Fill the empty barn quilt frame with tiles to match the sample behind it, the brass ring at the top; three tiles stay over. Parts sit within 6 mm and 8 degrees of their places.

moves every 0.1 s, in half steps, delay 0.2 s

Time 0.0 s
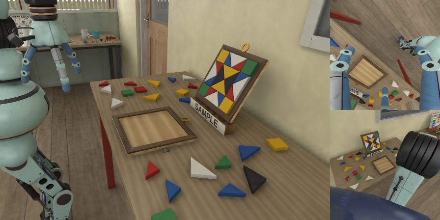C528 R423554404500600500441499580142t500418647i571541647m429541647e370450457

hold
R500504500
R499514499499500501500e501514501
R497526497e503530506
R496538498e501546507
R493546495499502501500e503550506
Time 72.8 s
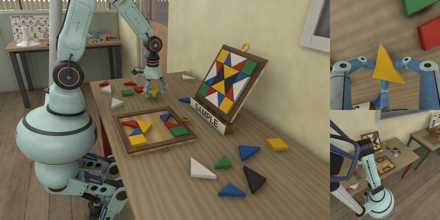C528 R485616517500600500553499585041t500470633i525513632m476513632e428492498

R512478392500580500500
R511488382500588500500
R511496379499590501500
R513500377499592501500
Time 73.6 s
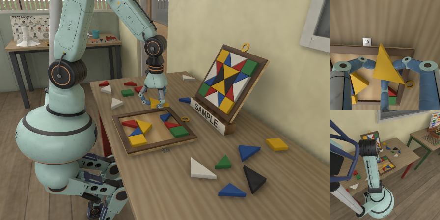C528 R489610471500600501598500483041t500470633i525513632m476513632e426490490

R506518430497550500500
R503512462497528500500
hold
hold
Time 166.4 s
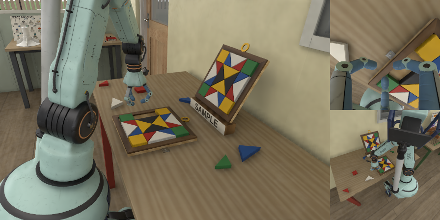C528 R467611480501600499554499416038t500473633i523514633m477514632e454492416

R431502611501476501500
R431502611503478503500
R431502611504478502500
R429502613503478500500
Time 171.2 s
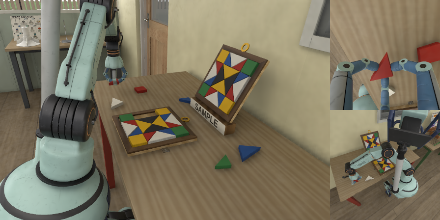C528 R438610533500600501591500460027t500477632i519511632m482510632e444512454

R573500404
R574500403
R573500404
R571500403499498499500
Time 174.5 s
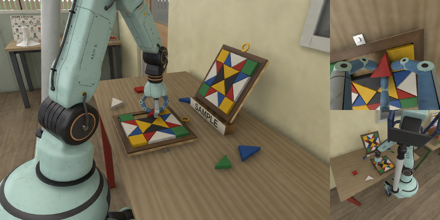C528 R489617467500600501592500461034t500472632i522511632m479511631e459493414

Ri501502501m498502501
hold
hold
R500478500t500496501i505503501m495503501
R500456500499496499500t500492507i512507512m488507512
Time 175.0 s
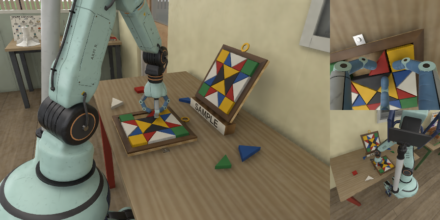C528 R489617467500600501592500461038t500472632i523513633m477513632e459493414

R500460500498480489500t500484514i512507512m488507512
R503476500497460479500i511507510m489506510
R503484500494452473500i506504504m494504504
R501486501493456474500t500497502
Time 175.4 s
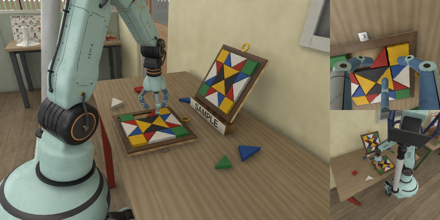C528 R489610467506600500596494471065t500460643i535520644m465520643e456491410

R501490501497472484500t500499500
R500498500497490494500t500499500m499500501
Rt500499500
R500500500500500500500
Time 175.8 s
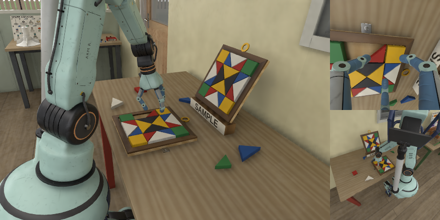C528 R490607467521598500598479498075t500455647i539523646m461523646e453490406

hold
R500502500
R501518499
R501532499
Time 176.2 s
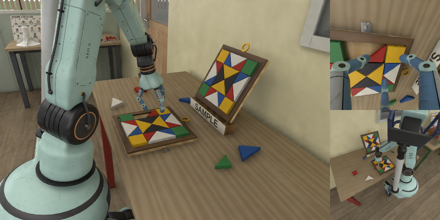C528 R490607467521598500598479498076t500454647i539523646m460523647e453490406

R501532499499502501500
R500522500
R500510500500500500500
R501502499
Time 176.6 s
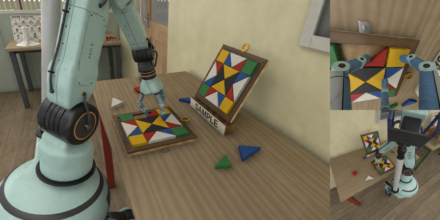C528 R490613467521598499598479497076t500454647i539523646m460523647e455491410

R509500498
R516500499
R514500501
R506500500
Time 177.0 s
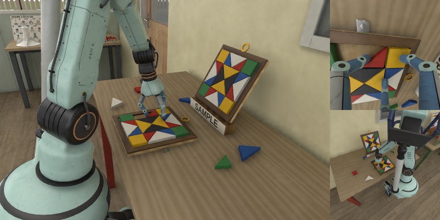C528 R492614467521598499598479497076t500454647i539523646m460523647e456491411

R497498500
R494492500
R496474501
R499460501
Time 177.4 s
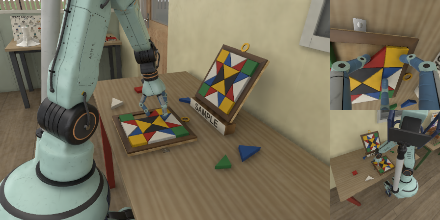C528 R492614467521598499598479498076t500454647i539523646m460523647e456491411

R500472500
R500490500
hold
hold
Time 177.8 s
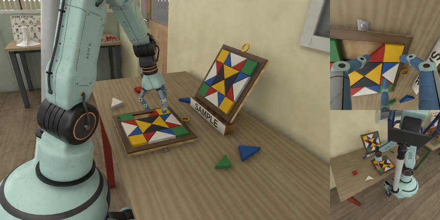C528 R492608467521598499598479497076t500454647i539523646m460523647e454490407

R506502524502510523500t500508494i490494489m510494489
R513502553505522541500t500512489i490494488m511494488
R523506585504536531500t500512488i490494489m511494488
R528508602502544511500t500511491i497498494
R537506604501550501500t500507496i497498498
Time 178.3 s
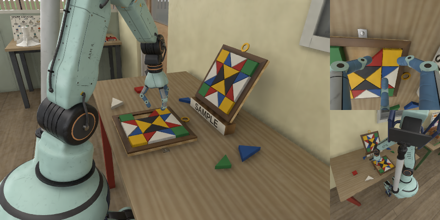C528 R493608472505600500599495489057t500462641i531518638m469518639e458492412

R550504600503554500500i497498499m503498499
R568502592501554499500t500499503i498499499m504498499
R581504580501552499500t500496503i495497498m507496498
R589516568501550499500t500501499i499499500m501500500
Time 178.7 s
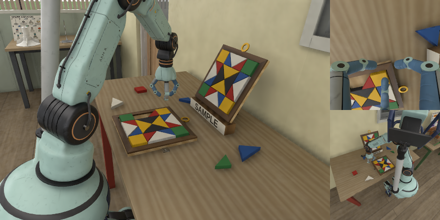C528 R501609495499600500589500454042t500472633i526515633m474515633e467502429

R589528554501546499500
R577532538501538499500
R558528523502526496500
R531516510502512496500
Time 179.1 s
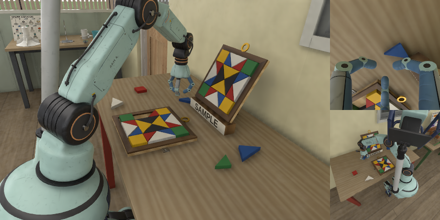C528 R516611509499600499569500427038t500471634i523513632m478513632e477516443

R510504502501504499500
hold
hold
R503516500
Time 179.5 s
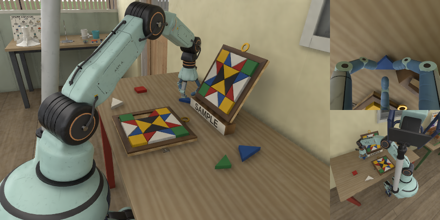C528 R527616513500600500556500417038t500473633i524514632m476514633e481523446

R504532499499498499500
R504534499
R501526499
R500516500
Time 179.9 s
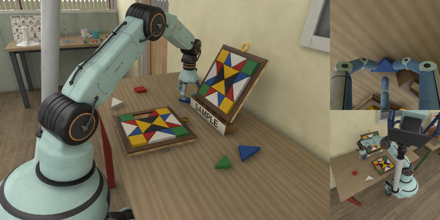C528 R527619513500600500556500417038t500473633i524514632m476514633e482524447

hold
hold
hold
Rt500505500i496498500m504497500
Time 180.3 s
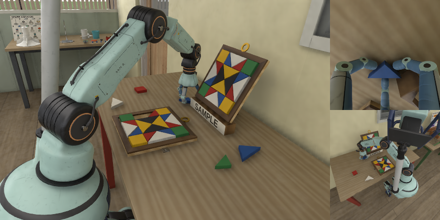C528 R527623513500600500557499418038t500473633i524514632m476514633e482526448

hold
Ri496498500m504497500
Rt500503500i496498500m504498500
Rt500498500i496498500m501500500
Rt500500499i498499499m502499499
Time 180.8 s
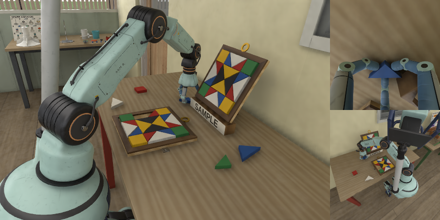C528 R527623513500600500557499418029t500478633i520511633m480511633e482525448

Rt500502497i495497496m506497496
Rt500504497
Rt500503498
hold
hold
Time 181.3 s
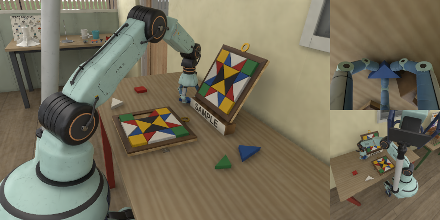C528 R527623513500600500557499418028t500477632i519510632m481511632e482525448

hold
R500494500
R500470500503500500500
R497448500503496500500
R483454491500480500500
R468472483499458501500
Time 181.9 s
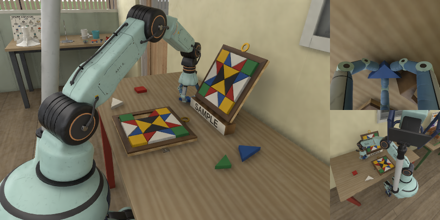C528 R527620513500600500557500418028t500477632i519510632m481511632e482524447

R452478474500434500500
R439478466500416500500t500504499i494498498m506496497
R432482461500410500500t500504498i493497497m507496496
R434490460500408500500
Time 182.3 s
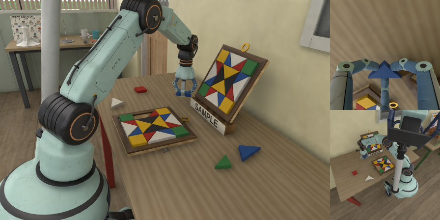C528 R521612510500600501579500439028t500477632i519510632m481511632e477516442

R435496459499408499500i493497496
R438498456497408500500
R440500455499406501500
R440500455499408501500
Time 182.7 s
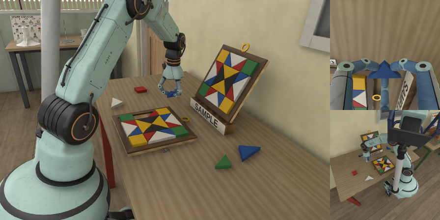C528 R506610501501600501600499503027t500477632i519510632m481511632e469505434

R441500450499408499500
R443500449500408500500
R444500448499408501500
R446500446497408500500
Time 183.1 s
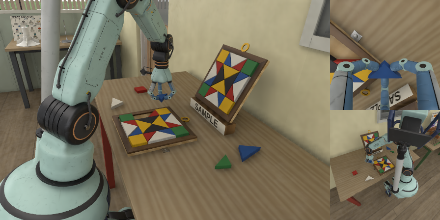C528 R493610490501600501574499568027t500477632i519510632m481511632e463498425

R447500445499408499500
R449502444500408500500
R452508441499408501500
R455512444497412500500
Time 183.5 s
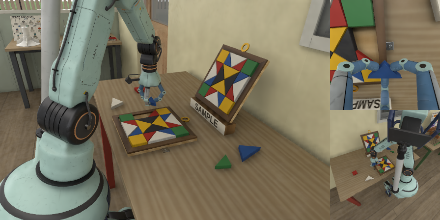C528 R481610478501600501512499599027t500477632i519510632m481511632e457493415

R463514453499428499500
R472512463500446500500
R487506480499472501500
R497502494499492501500
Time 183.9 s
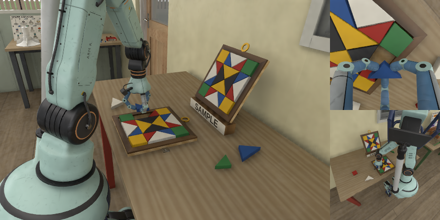C528 R472613466501600501450499587027t500477632i519510632m481511632e453490407

hold
hold
R500502500
R499508499500502500500
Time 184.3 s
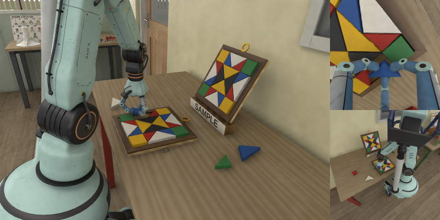C528 R470614464500600501439499579027t500477632i518510631m481511632e452489405

R500514500
R501518499500502500500
R500512492
R499504484
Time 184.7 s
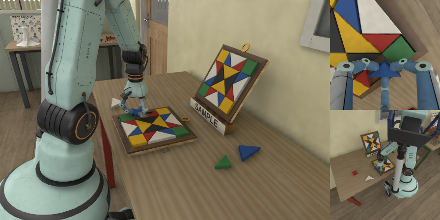C528 R470615463500600501440499580027t500477632i518510631m481511632e453490407

R499500484
R499500487
R500500492
hold
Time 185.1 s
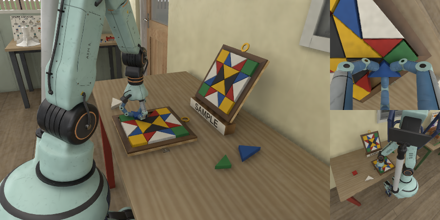C528 R470617461500600501440499580027t500477632i518510631m481511632e453489406

hold
hold
Rt500502499i497499499m504498499
Rt500499500i499500500m501500500
Rt500498500i502501500m498501500
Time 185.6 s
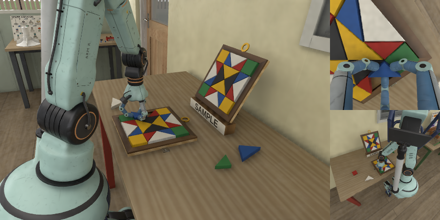C528 R470617460500600501440499580027t500477632i518510631m481511632e452489405

Rt500495500i504502500m496502500
Rt500496500
Rt500498500i503502500
hold
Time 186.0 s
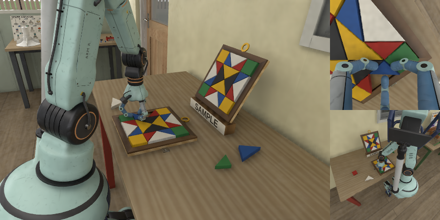C528 R470617460500600501440499580033t500474632i521511632m479512632e452489406

Ri501502500m499501500
Rt500500501i501501501
Ri501501501
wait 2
R500480500t500494501i505503501m495503501
R498462504
R493470525
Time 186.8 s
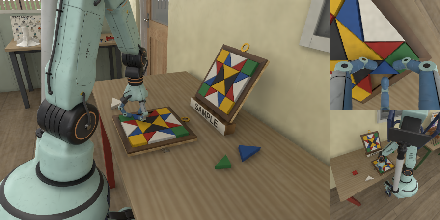C528 R470617460500600501440499580038t500473633i524513633m477514632e452489405

R485486552t500499500m498501501
R472494579
R457494596500498500500
R444498599
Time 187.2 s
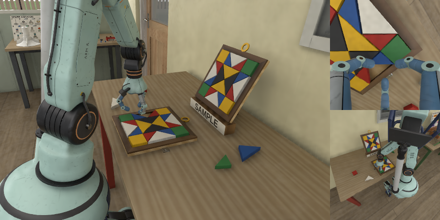C528 R468611466500600501441500580049t500467634i528516633m472516633e451489405

R436502596
R426512588
R423520576501498501500
R434524558
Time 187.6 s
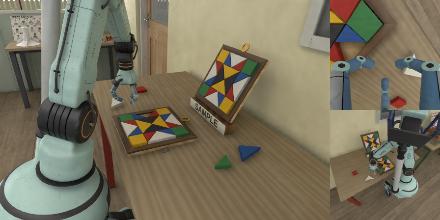C528 R457610487501600500440501580049t500467634i528516633m471516634e452493420

R449524539
R474516519
R491506505
hold
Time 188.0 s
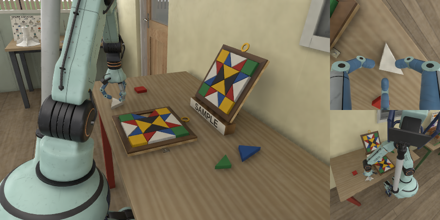C528 R442615500501600500439501579049t500467634i528516633m471516634e449498433

hold
R504516502
R507532505500500503500
R506534503
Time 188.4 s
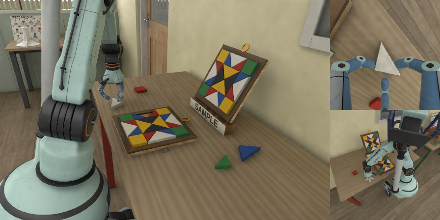C528 R441616500500600500439500579049t500467634i528516633m471516634e448498434

R501526501
R499514499
hold
hold
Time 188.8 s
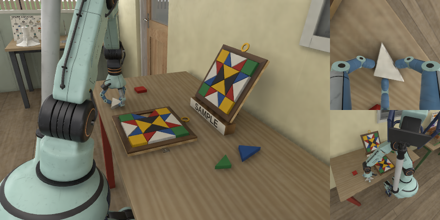C528 R442622501499600500439499579049t500467634i528516633m471516634e449501438

hold
Rt500505499i496498499m504498499
hold
Rm504498499
Rt500497500i499499499m501499499
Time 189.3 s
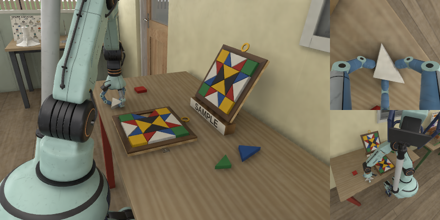C528 R442623501499600500439499579045t500470633i527515633m473516633e449501438

Rt500499500i496497498m504497498
Rt500503498i493496496m507496496
Rt500505498i491495496m509495495
hold
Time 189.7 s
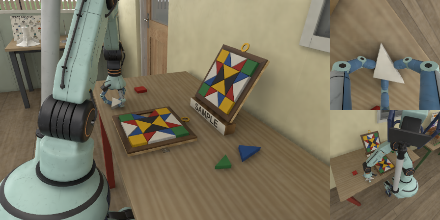C528 R442623501499600500439499579043t500469633i525514632m475514633e449501438

Rm508496497
Ri492497497
Rm508497497
hold
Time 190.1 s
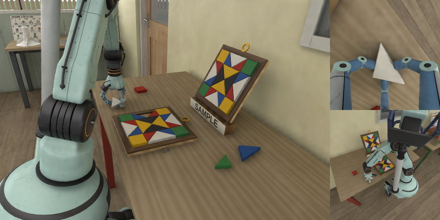C528 R442623501499600500439499579041t500470633i525513632m475513632e449501438

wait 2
R500496500
R500472500
R503448497500504497500
R518450484500518497500
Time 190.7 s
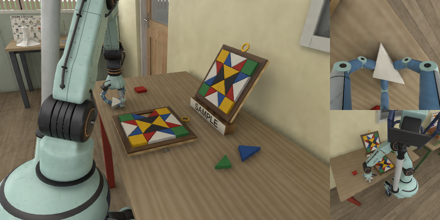C528 R442622501499600500439499579041t500470633i525513632m475513632e449501438

R534466469500536500500
R558474450499560501500
R574476433499578501500
R580484425500584500500
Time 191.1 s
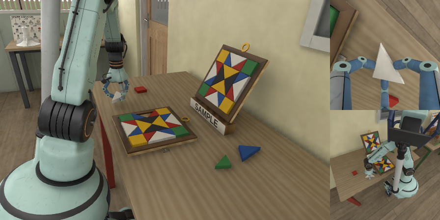C528 R448612496500600501456500590041t500470633i525513632m475513632e450496430

R580496425499584499500
R580506427499586499500
R577512430499582499500
R565514441499568499500
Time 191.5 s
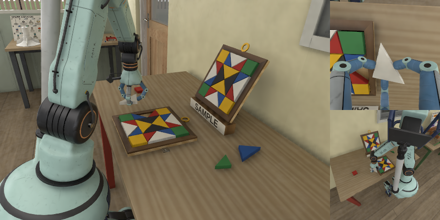C528 R463610482500600501511499599041t500470633i525513632m475513632e453492416

R547514457499550499500
R525510477499526499500
hold
hold
